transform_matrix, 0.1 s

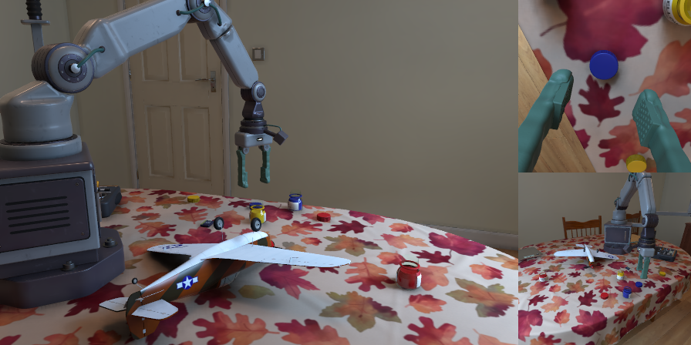R 457 166 838, 0 0 -100, -97 -23 0, 53. Camera 42 -768 1115, 40 88 -25, 91 -42 0
matrix: 0.227 -0.974 0.001 0.457 -0.974 -0.227 -0.004 0.166 0.005 0.000 -1.000 0.838; gripper: 0.053

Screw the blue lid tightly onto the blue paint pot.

matrix: 0.225 -0.974 0.001 0.458 -0.974 -0.225 -0.005 0.165 0.005 0.000 -1.000 0.823
